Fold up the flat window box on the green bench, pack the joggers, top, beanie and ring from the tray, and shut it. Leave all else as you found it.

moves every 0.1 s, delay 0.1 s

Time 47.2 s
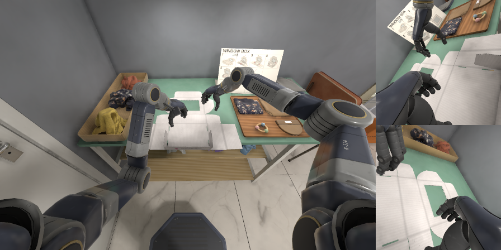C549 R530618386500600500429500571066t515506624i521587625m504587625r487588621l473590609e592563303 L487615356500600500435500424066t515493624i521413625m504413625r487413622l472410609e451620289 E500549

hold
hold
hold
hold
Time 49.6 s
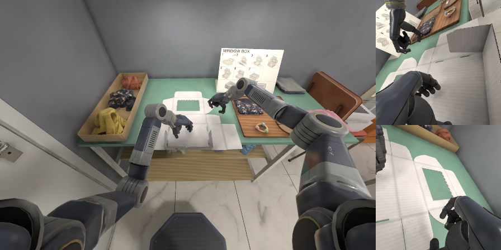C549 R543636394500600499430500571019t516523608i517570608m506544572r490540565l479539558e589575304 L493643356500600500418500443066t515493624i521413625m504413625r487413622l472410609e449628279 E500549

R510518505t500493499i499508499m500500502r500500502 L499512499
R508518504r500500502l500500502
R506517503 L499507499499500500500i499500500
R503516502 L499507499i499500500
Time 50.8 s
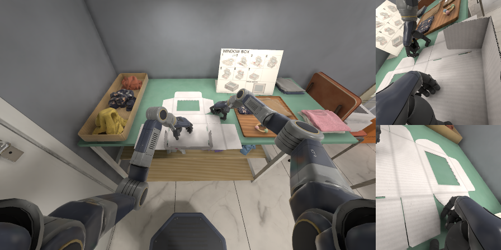C549 R547650397500600500430500571029t517516607i516578607m506544574r490540566l478539560e582584307 L493645357500600501418500443065t515494625i521413625m504414625r487413622l472410609e449628280 E500549

Rt499499500
Rt500508499i500494500
Rt501513499i501488500
Ri501488501
Rt501500500i500501500 L499507498m500495501
Rt501500499i500500499m500500498r500500498l501500498
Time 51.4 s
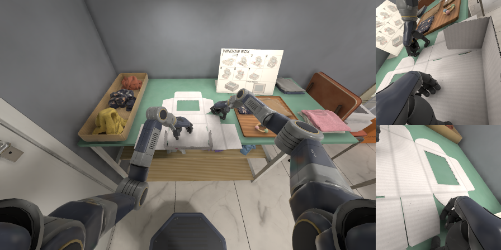C549 R547650397500600500430500571020t515522607i517570608m506544574r490540566l478539560e582584306 L493645357500600501418500443065t515494625i521413625m504414625r487413622l472410609e449628279 E500549

Rm500500497r500500497
Rt501503499i500496499m500500497r500500497l501500497 Lt500500499
Rm500500497r500500497 Lm500494501
Rm500500497r500500497l500500498
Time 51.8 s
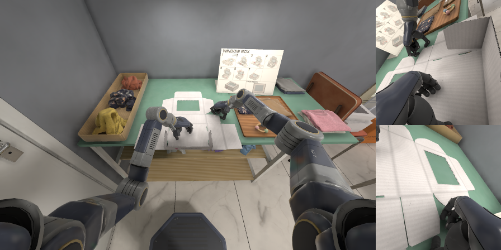C549 R547650397500600500430500571020t516522606i517571607m506544571r490540563l479539557e582584306 L493645357500600501418501443066t515494624i521413625m504414625r487413622l472410609e449628279 E500549

Rm500500497r500500497l500500498
Rm500500497r500500497l500500498
Rm500500497l500501498 Lm500494501
Lt500499501
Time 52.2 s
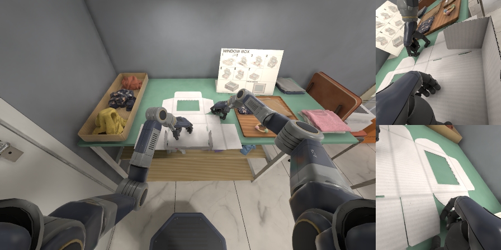C549 R547650397500600500430500571020t516522606i517571607m506544566r490540559l479540554e582584306 L493645357500600501418501443066t515494624i521413625m504413625r487413622l472410609e449628279 E500549

Rm500501498r499501499l500501499 Lm499493501
hold
R498501498500500499500 Lm499494501
R498499498500500496500r500501499l500501499
R497497498500500493500
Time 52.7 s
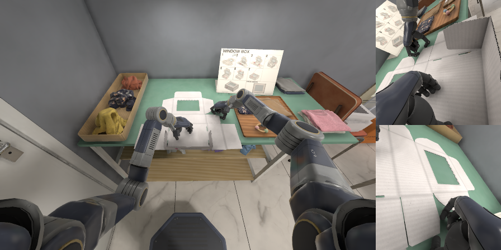C549 R547650397502600500430501572020t516523606i517571607m506545565r490541558l478541553e583583306 L493645357500600501418501443066t515494624i521413625m504412625r487413622l472410609e449628279 E500549

R497494498500500490500t501503499r500501499
R496491498499500488500t501504499i500496499e495482507
R494490498499499485500e491476509
R493489498499499482500e486477510
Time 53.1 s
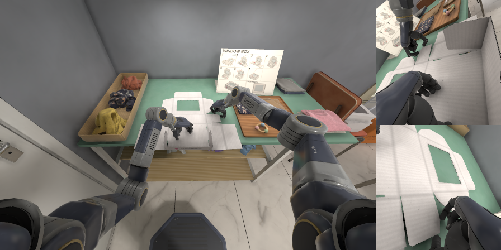C549 R547647397520598500431514571020t515523606i517570607m506545565r490542557l478542552e581576309 L493645357500600501418501443067t515494624i521413625m504412625r487413622l472410609e449628279 E500549

R492488498500500481500e482480512 Lt500499500m500495501
R491488498500500481500e480481509 Lm500495502
R490489498500500481500e474484511
R490490498499500481500e470487510
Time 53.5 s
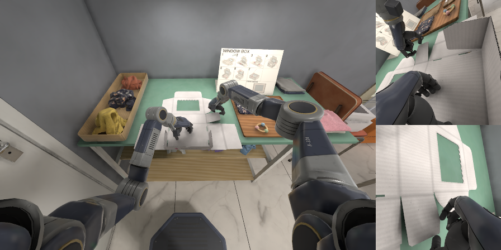C549 R546642397546589500438532572019t515523606i517570607m506545565r490542557l478542552e574568313 L493645357500600501418501443067t515494624i521413625m504412626r487413622l472410609e449628279 E500549

R490491498499500482500e469490508 Lm500495501
R490492498500500485500e473494506
R492495498500499489500e478496505 Lm500496501
R494497498500499493500
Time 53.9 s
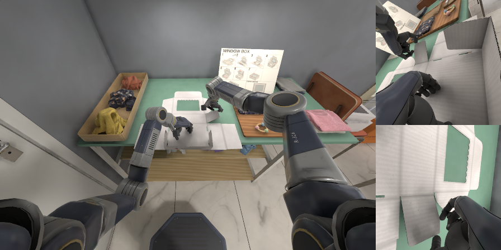C549 R544638397565576499447546571019t515523606i517570607m506545565r490542557l478542552e563564316 L493645357501600501418501443067t515494624i521413625m504412626r487413622l472410609e449628279 E500549

R496499498500500496500
R497500498
Lt499499500
hold
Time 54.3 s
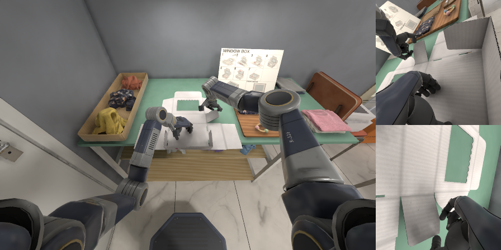C549 R544637397567574500448547571019t515523606i517570607m506545565r490542557l478542552e561563316 L493645357501600501418501443067t515494624i521413625m504412626r487413622l472410609e449628279 E500549

R498500498499499502500i501496499
R499500497499499506500t501500500i500500499m500499503r500500502l500500501
R500500497500498510500t499495501i499505500m500499507r500499504l501498505
R502500496500496514500t500493501i499507500m500499508r500498508l501498507 Lm500497500
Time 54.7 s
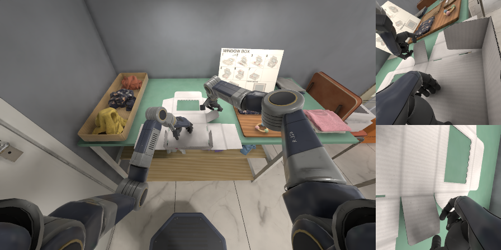C549 R544637397561579500444543570021t515522607i517572607m506544568r490541559l478541554e566563315 L493645357501600501418501443067t515494624i521413625m504412626r487413622l472410609e449628279 E500549

R503500496499496516500i499507500m500500506r500499506
R505499497499496518500t501497500r500500504l500499502
R505499498500496519500i500503500l500500501
R505498498500496518500i500501500 Lt499499501
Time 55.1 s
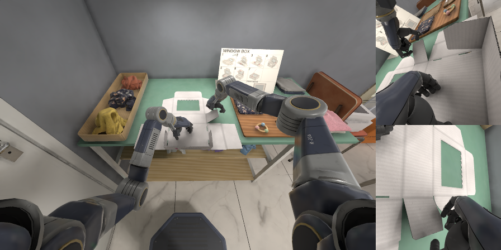C549 R545638396538592503430527566030t516516607i516579607m506544574r490540566l478539559e579567311 L493645357500600501418501443067t515494624i521413625m504412625r487413622l472410609e449628279 E500549

R505499498500496518500i500499500
R506499498499496519500e515517490 Lm500498501
R507500498499496519500e511517491 Lt499499500
R506500498500495518500i500499500 Lt500499500i500502500m500500501
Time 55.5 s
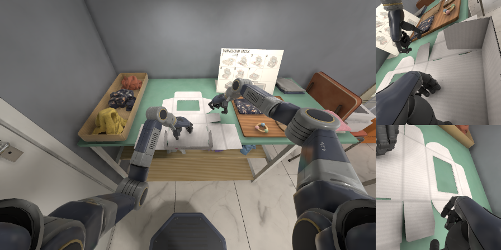C549 R546638395511599504421506561030t516516607i516578607m506544574r490540566l478539560e586575307 L493645357500600501418500443067t515494625i521413625m504412625r487413622l472410609e449628279 E500549

R504502497501496517500 Lt500493500i500505500m500502500
R504506497503498515500 Lt501487499i500507500m500504500
R504509498505499512500
R503510498506499510500 Lt500490500i500501500m500504500
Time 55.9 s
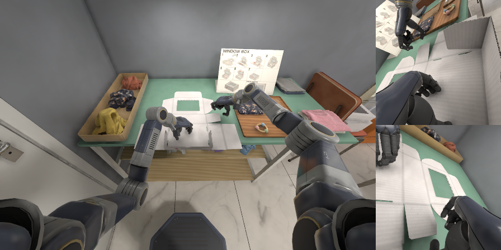C549 R547640394489599509420486558030t516516607i516577607m506544574r490540566l478539560e589584302 L493645357500600501418500443060t515491624i521419625m504412625r487413622l472410609e449628279 E500549

R502511498506500510500 Lt500495500i500497500m500503500
R501512498506500509500 Lt500498500m500502500
R500511499506500508500 Lt500499500i500496500
R496510499504500506500 Lt500500501
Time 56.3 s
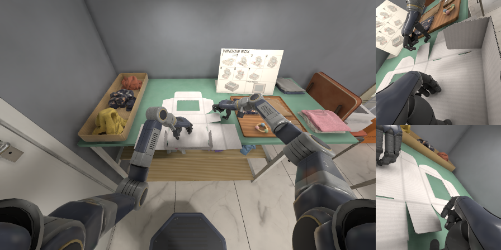C549 R547645394475595518422469555030t516516607i516577607m506544574r490540566l478539560e590593298 L493645357500600501418500443060t515490624i521419625m504413625r487413622l472410609e449628279 E500549

R491508499502500503500 Lt500501500m500500501
R485504499501500501500 Li500497500
R482497499502500502500 Lm500499500
R483488499503500504500e502501498 Lt500501500
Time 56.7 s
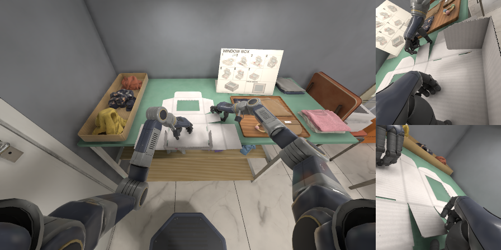C549 R542646394471594520424465554030t516516607i516577607m506544574r490540566l478539560e589596297 L493645357500600501418500443062t515491624i521415625m504414625r487413622l472410609e449628279 E500549

R486481499504500506500e505502496
R486475498506500508500e505505494
R483474498506500509500e503506493
R479475499505500508500e500505496
